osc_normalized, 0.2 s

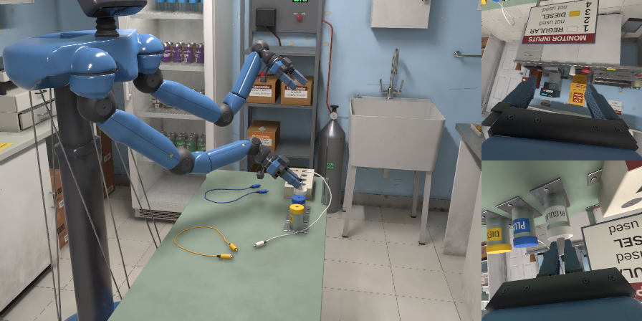R 659 185 108, 81 -16 -56, 20 98 2, 15. L 628 473 432, 77 -28 -57, 34 94 0, 94. Base. Camera 751 -1561 815, -17 93 -34, 98 18 1

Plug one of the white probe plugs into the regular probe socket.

[0.007, 0.008, 0.107, -0.012, -0.047, -0.012, 1.00, 0.000, 0.000, 0.000, 0.000, 0.000, 0.000, -1.00, 0.000, 0.000, 0.000]
